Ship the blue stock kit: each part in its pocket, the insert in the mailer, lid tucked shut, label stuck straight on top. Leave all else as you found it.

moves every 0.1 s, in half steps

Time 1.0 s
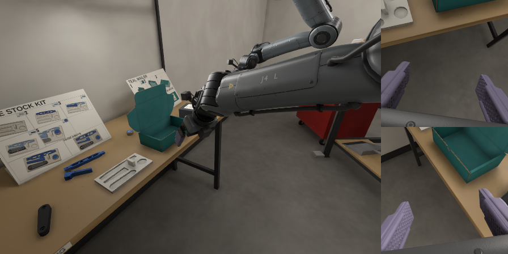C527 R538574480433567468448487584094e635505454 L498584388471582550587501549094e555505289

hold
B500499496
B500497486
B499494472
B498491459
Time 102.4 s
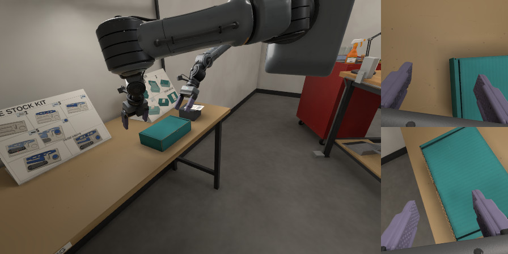C527 R485591473455573449434511575076e573502540 L433591439474590534574496567088e468505351

R516506522479532500500e552526527 L507478416520522517500
R516506524479532502500e552528522 L507476416522522517500
R516508522479532502500e551532518 L509476417522522517500
R518508522479532502500 L508478421521520515500
R518506522479530502500 L506480426519518514500
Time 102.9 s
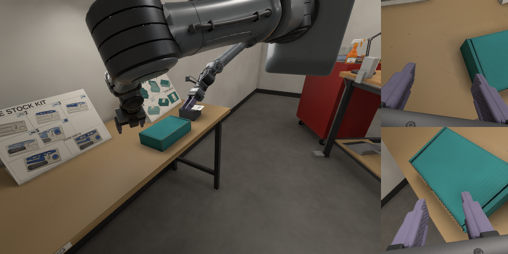C527 R490592479439563452459527587048e588510546 L435585416469577556587498550080e483502316

R518506524479530500500 L506482441517516514500
R516506524479532500500 L504488459512512508500
R515506526479532502500 L500494479507506504500
R518506524479530502500
R518508524479532500500
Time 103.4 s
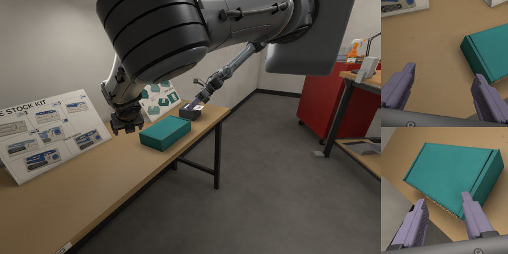C527 R495594486425554460486546588048e601517548 L436582409469570564590500543080e491499306

R518506524479532500500 L500500500
R517508526479532502500
R520508525480532502500
R520506525480530502500
R517506526479530502500e526514498
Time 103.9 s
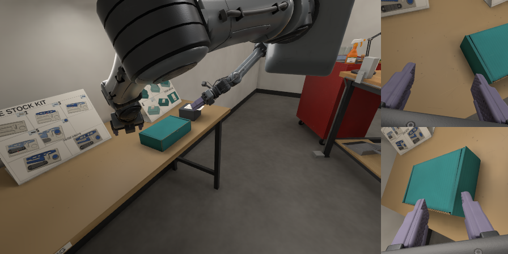C527 R500596493415546475511562577048e612523548 L436582408469571564590500543080e492499306

R519508527479532500500
R520508525479532500500
R519508527479532502500
R519508527479532502500
R520508525481532500500
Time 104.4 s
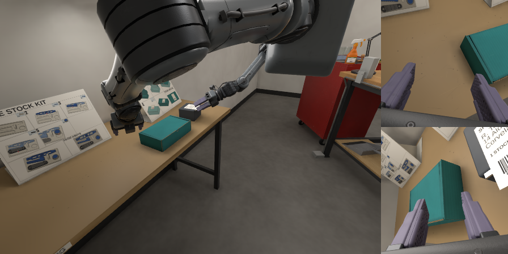C527 R505598501410543493532577556048e619528546 L436582408469571564590500543080e492499306

R520508525481530500500
R521510527479530502500
R521510527479532502500
R521508527479532500500
R521508525479532500500
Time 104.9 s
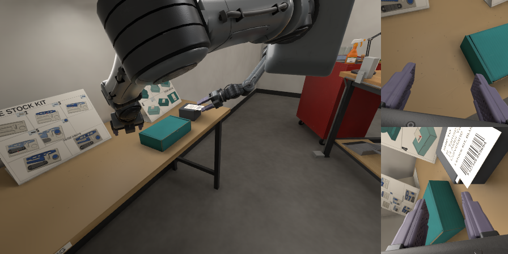C527 R511600508410543511544585528048e624532544 L436582408469571564590500543080e492499306

R523510526481532500500e506512494
R521510525481532500500
R521510525479532502500
R523510526479532502500
R523510526481530500500
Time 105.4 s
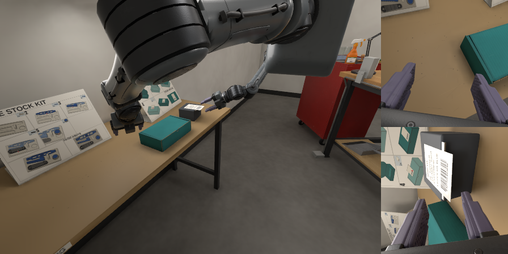C527 R518603516416546529547588496048e626536542 L436582408469571564590500543080e492499306

R521510525481528500500
R517508520485524500500
R513506512490518499500
R505502506494510500500
hold
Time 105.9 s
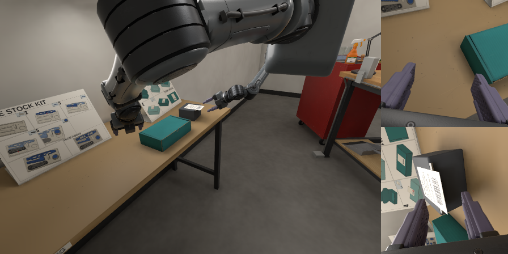C527 R521605519422550537545587479048e628538540 L436582408469571564590500543080e492499306

hold
hold
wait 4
R487500507
R475502513
R468500515 L497498501
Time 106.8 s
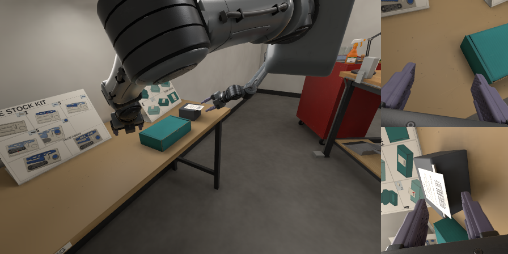C527 R517605521422550537545587479048e626538541 L436582408469571564590500543080e492499306

R469500513
R473500513 L500500500
R481500509e486494504
R489500507
hold
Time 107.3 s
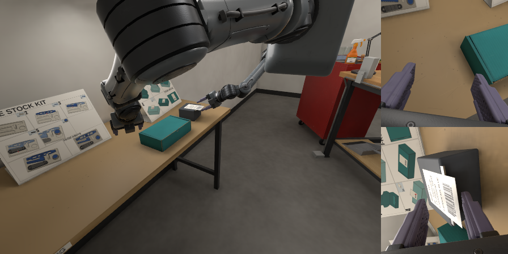C527 R512605524422550537545587479048e623537541 L436582409469570564590500543080e492499306

hold
R501500498500500500460
R500500500500500500460
R500500500500500500460
hold
R500500500500500500464
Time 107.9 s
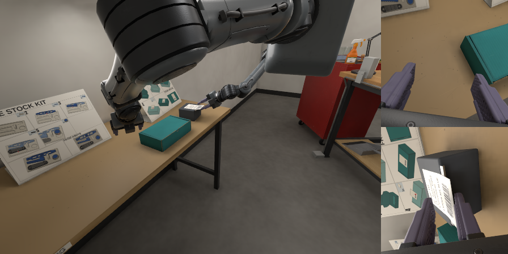C527 R512605524422550537545587479022e623537541 L436582408469571564590500543080e491499306

hold
hold
hold
hold
hold
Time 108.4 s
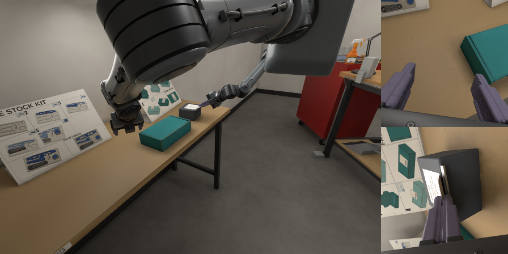C527 R512605524422550537545587479000e623537541 L436582409469571564590500543080e491499306

hold
hold
R503484499
R503464499
R505444497
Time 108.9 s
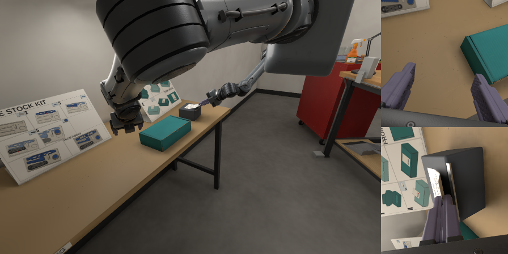C527 R512601524422550537545587479000e624536542 L435582408469571564590500543080e491499306

R502428494
R488422479
R473428460500502500500e470496503
R452458439500506500500e426528488
R436492424500508500500e391554466
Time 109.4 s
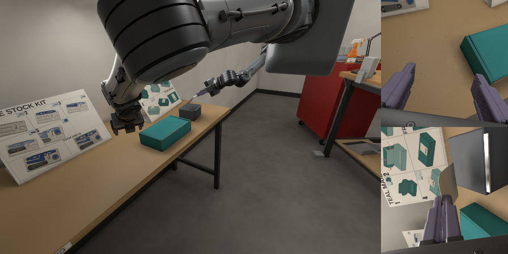C527 R507583515422550539545587478000e618534543 L436582409469571564590500543080e491499306

R428506415500508500500e373556450
R428506415500508500500e364540439
R431506418500510500500e362524432
R431506418500510500500e368510426
R430508415500508500500
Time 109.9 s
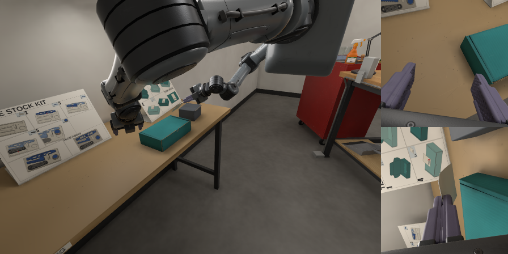C527 R487585492426550545543587474000e582544526 L436582409469571564590500543080e491499306

R432508416500506500500
R439512418500504500500
R448516425
R463516443
R476510463500500500500
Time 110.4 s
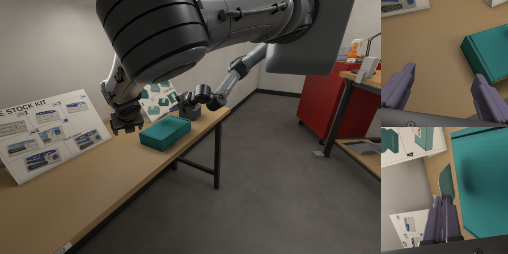C527 R472589471427550547542587473000e565548505 L436582408469571564590500543080e491499306

R490504484
R497502495
hold
hold
R502514501
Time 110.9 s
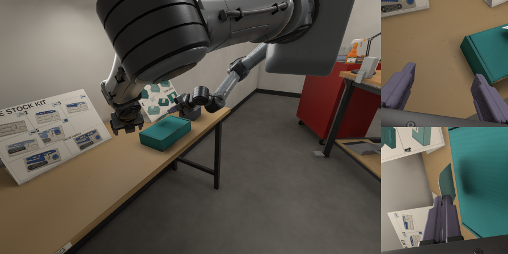C527 R470589469428550547542587473000e564548502 L436582408469571564590500543080e491499306

R504528499
R510532495
R515532492
R513532491
R513532491
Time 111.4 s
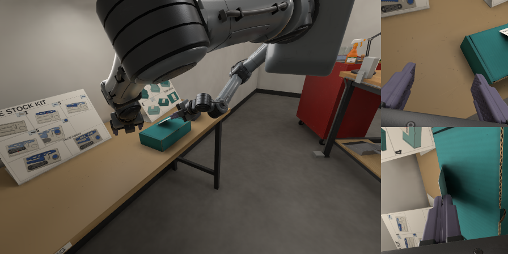C527 R473598468427550547542587473000e567552500 L436582408469571564590500543080e491499306

R511532493
R508530496
R506528495
R505524497500500500510
R503514499500500500509
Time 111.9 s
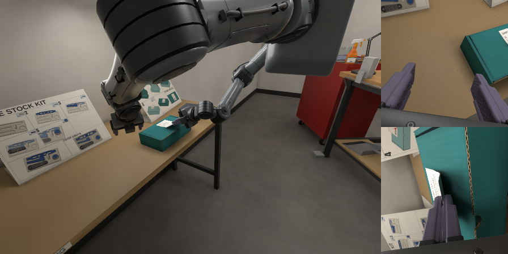C527 R475606466427550548542587473000e569556497 L436582408469571564590500543080e491499306

hold
hold
hold
hold
hold
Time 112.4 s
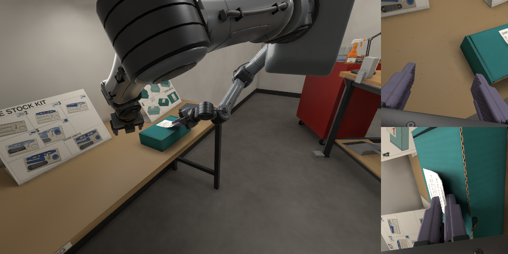C527 R475606466427550548542587473008e569556496 L436582408469571564590500543080e491499306

hold
hold
R513496491
R524490484499500497500
R516486488496500492500
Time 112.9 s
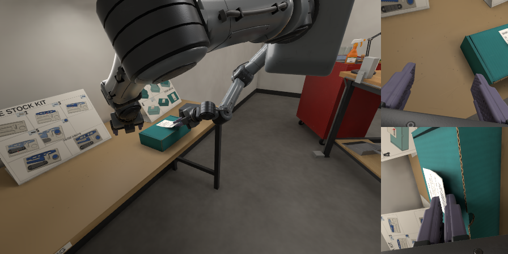C527 R478605464428551547543586473008e568555497 L436582408469571564590500543080e491499306

R501486498493500489500
R479498514492500491500
R465516525495500494500
R474528517499500497500
R490528505
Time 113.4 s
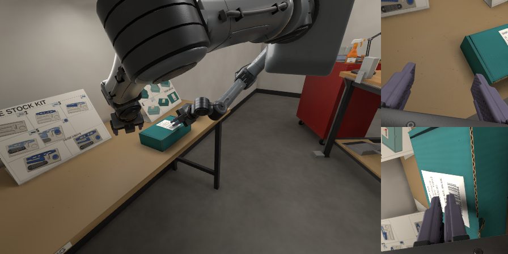C527 R473607467432557545548582469008e573559497 L436582409469571564590500543080e491499306

R500516500
hold
R503500499
R499490502
R484486512
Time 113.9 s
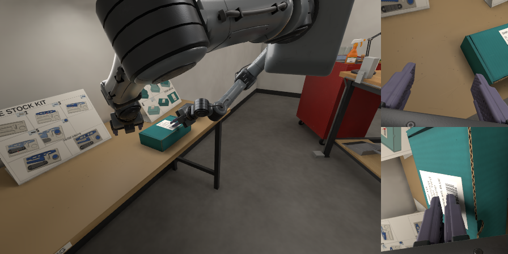C527 R473607468431557545548582469008e573559497 L436582408469571564590500543080e491499306

R466486523
R463496524
R471506518
R484516510
R495518503
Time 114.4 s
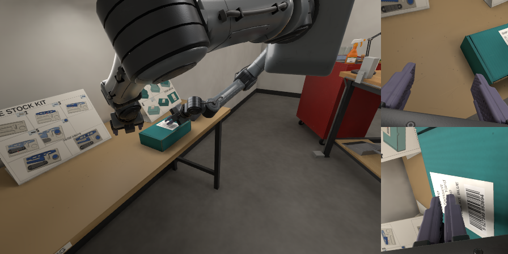C527 R465607473432557545548582469008e573559495 L436582408469571564590500543080e491499306

R501512498
R500508500
R497494501
R489484507
R468484522
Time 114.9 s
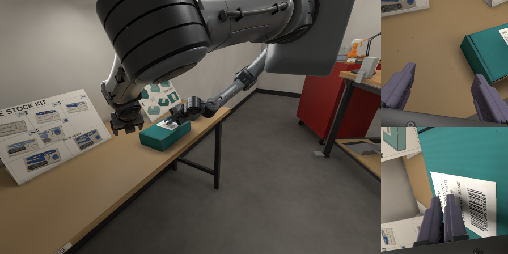C527 R464606473431557545548582469008e573559495 L436582408469571564590500543080e491499306

R454496532
R466514523
R487524507
R501518498
hold
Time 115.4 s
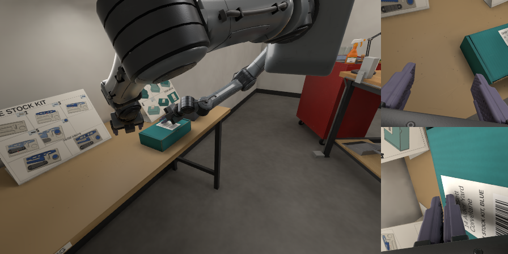C527 R457607478431557545547582469007e571559492 L436582409469570564590500543080e491499306

hold
hold
R503494499
R506472502499500497540
R519444514500500500540
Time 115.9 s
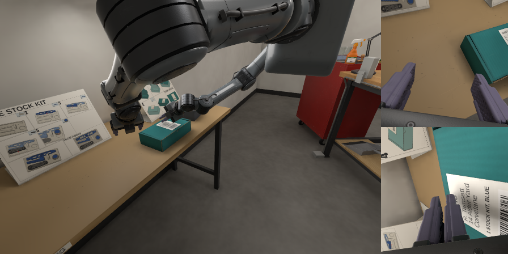C527 R458603478431557545548582469008e571558494 L436582408469571564590500543080e491499306

R533428529500500500540
R551432545500500500540
R566440556500500500540
R573444560500500500537
R571444560
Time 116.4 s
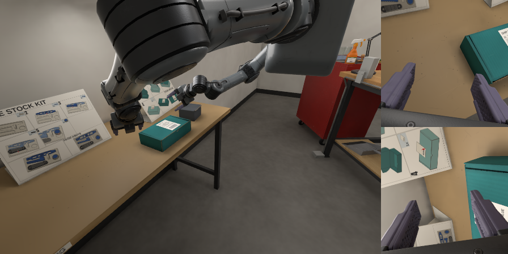C527 R474585492431557545548582469079e582554514 L436582409469570564590500543080e491499306

R568446559
R561450552
R546464540
R532478525
R515490513
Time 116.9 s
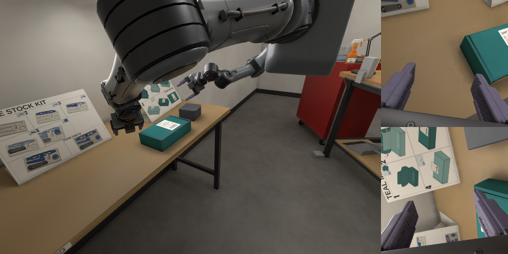C527 R487575503431557545548582469080e595550527 L436582408469571564590500543080e491499306

hold
hold
hold
hold
hold
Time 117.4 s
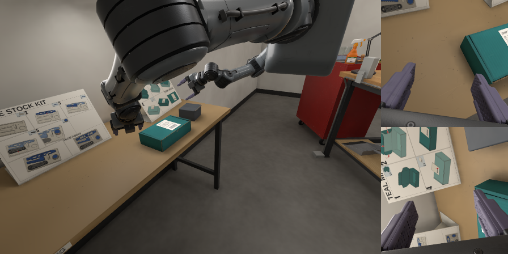C527 R487575503431557545548582469080e596550527 L436582408469571564590500543080e491499306

hold
hold
hold
hold
hold
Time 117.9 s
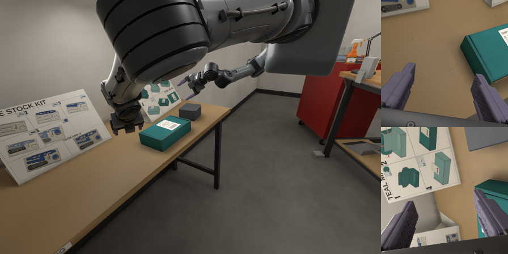C527 R487575503431557545548582469080e596550527 L436582408469571564590500543080e491499306

done
